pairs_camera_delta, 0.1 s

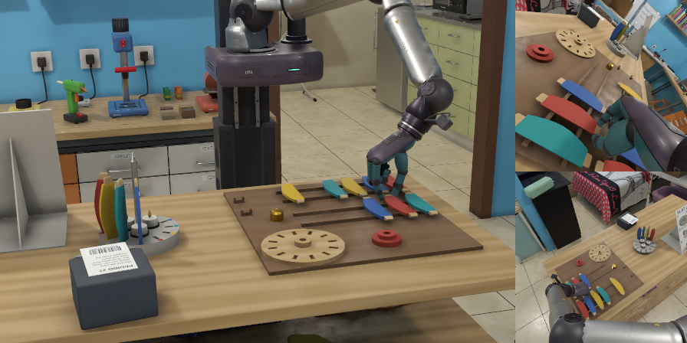R 282 48 1591, 3 96 27, -97 9 -21, 6, tips 15 31 124, 16 59 126, 6 44 73, -10 40 65, -22 39 59. Base. Camera 561, -3 -95 -30

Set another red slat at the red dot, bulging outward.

position x=-1 y=-18 z=-6 grip=-3 thumb thumb_x=+0 thumb_y=+2 thumb_z=+0 index index_x=+0 index_y=-2 index_z=-1 middle middle_x=+0 middle_y=+0 middle_z=-2 ring ring_x=+0 ring_y=+0 ring_z=-2 little little_x=+1 little_y=+0 little_z=-2
